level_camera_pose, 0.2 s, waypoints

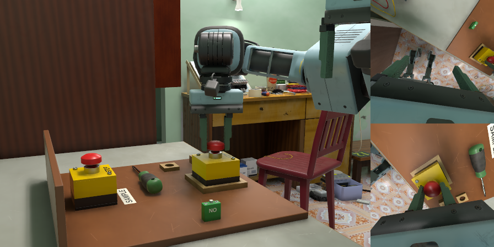R 65 210 849, 0 100 0, -100 0 -6, 39. L 267 38 600, 0 100 0, -61 0 79, 110. Base. Camera 312, 0 19 98, 100 1 0
R516552462500600500400500494039 L567509400500600500439500579110 B500500500

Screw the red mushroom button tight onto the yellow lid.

R516552462500600500401500513035
